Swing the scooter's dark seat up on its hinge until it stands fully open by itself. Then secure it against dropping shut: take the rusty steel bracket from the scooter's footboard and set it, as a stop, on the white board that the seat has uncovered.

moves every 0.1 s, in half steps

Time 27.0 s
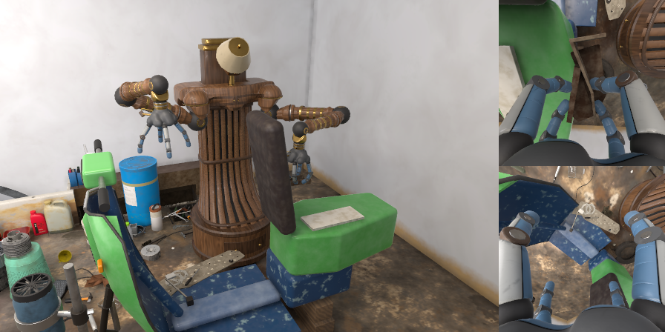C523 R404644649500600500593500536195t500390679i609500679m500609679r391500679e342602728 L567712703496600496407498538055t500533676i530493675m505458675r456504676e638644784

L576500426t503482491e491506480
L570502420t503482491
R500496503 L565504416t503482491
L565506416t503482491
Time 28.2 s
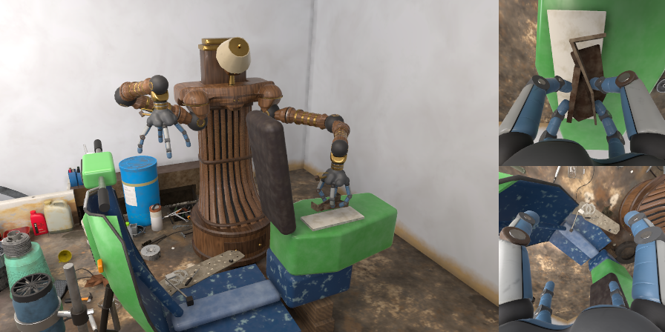C523 R404644649500600500593500536195t500390679i609500679m500609679r391500679e341602728 L604720654496600497407497537055t500533676i530493675m505458675r456504676e623650759

L508506477t503482491
Lt503482491
L500496500t503482491
Lt503482491
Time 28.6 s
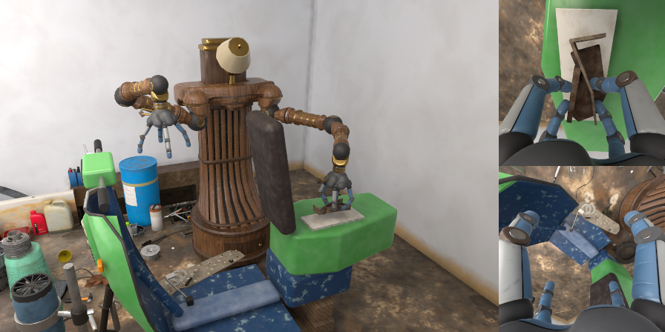C523 R404644649500600500593500536195t500390679i609500679m500609679r391500679e341602728 L606722650497600496407498537055t500533676i530493675m505458675r456504676e621650757

Lt503482491
Lt503482491
L500496503t503482491
L500498503t503482491
L500500503t503482491
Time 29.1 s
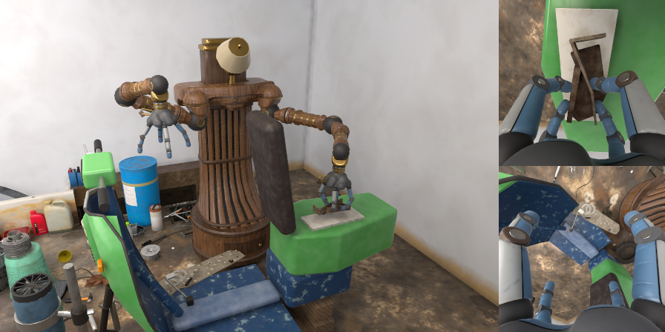C523 R404644649500600500593500536195t500390679i609500679m500609679r391500679e341602728 L605723650497600496407499537055t500533676i530493675m505458675r456504676e621650757

L500498503t503482491
Lt503482491
Lt503482491
Lt503482491
L499504499500496500500t503482491
L494518492499494501500t503482491
